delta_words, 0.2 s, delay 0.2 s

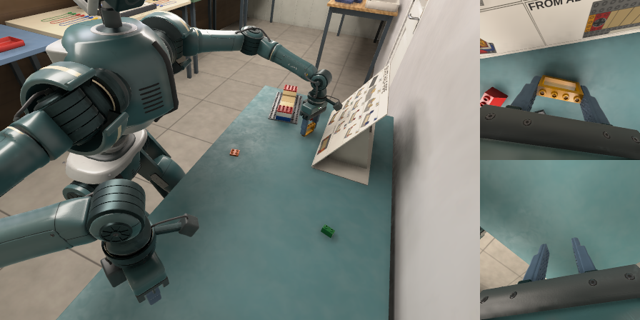R -135 481 207, 0 100 0, 61 0 -79, 39. L 312 607 903, 1 100 0, -73 1 -69, 63. Base. Camera 632, 4 66 75, 100 -5 0

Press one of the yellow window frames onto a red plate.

R right 0 L left 10 up 46 away 10 cw 14 close 8 B500500500
